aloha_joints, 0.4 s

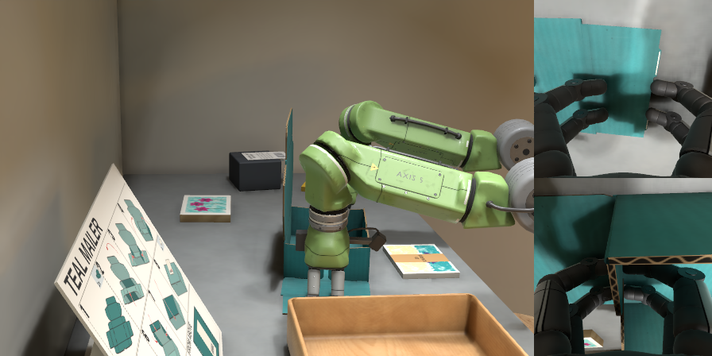R joints -7 -18 63 58 34 -106 -57, 542 -139 3, 27 3 -96, -14 99 0, 0, tips 19 -9 127, 18 6 127, -18 6 130, -18 -8 131. L joints 4 -16 66 52 54 -128 -39, 494 193 3, 2 -14 -99, -13 98 -14, 44, tips 18 36 131, 18 -24 129, -18 -24 129, -18 35 131. Torso joints 676. Base. Camera 354 1311 517, 20 -94 -26, -98 -21 2
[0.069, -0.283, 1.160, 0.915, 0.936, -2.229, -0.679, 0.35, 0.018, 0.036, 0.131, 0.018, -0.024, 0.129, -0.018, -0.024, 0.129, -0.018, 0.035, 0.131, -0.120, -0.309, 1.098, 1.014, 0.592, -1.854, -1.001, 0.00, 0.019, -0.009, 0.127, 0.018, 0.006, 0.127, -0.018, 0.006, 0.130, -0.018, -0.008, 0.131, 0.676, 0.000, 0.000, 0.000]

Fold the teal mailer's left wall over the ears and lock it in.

[0.099, -0.296, 1.205, 0.901, 1.031, -2.256, -0.670, 0.23, 0.018, 0.027, 0.129, 0.018, -0.023, 0.129, -0.018, -0.023, 0.129, -0.018, 0.026, 0.129, -0.122, -0.319, 1.067, 1.024, 0.570, -1.802, -1.022, 0.00, 0.019, 0.005, 0.120, 0.018, -0.015, 0.114, -0.018, -0.015, 0.113, -0.018, 0.015, 0.113, 0.675, 0.000, 0.000, 0.000]
